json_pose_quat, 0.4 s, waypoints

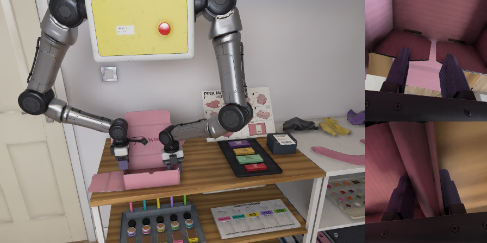R 152 -66 34, 1 -8 -100, 10 -99 8, 35. L 142 157 82, 9 1 -100, -99 -11 -9, 43. Base. Camera -875 -98 677, 93 -1 -37, -2 -100 -3
{"right": {"position": [0.152, -0.066, 0.034], "rotation": [0.041, 0.998, 0.051, 0.003], "gripper": 0.035}, "left": {"position": [0.142, 0.157, 0.082], "rotation": [0.031, -0.743, 0.668, -0.031], "gripper": 0.043}, "base": [0.000, 0.000, 0.000]}

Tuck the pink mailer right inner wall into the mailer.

{"right": {"position": [0.152, -0.074, 0.031], "rotation": [0.044, 0.998, 0.052, 0.003], "gripper": 0.022}, "left": {"position": [0.141, 0.158, 0.080], "rotation": [0.032, -0.743, 0.667, -0.030]}}
